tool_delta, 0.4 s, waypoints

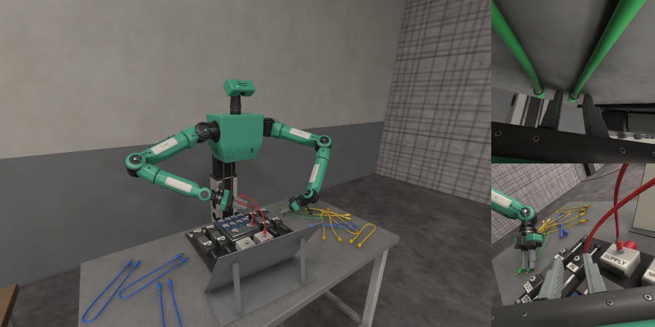R 1 541 1063, 96 29 -2, -9 23 -97, 28. L 240 690 1287, -71 63 30, -40 -1 -92, 28. Base. Camera 706, 0 29 96, 100 -1 0

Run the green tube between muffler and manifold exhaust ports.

R500501501 L500500500500500500472 B500500500
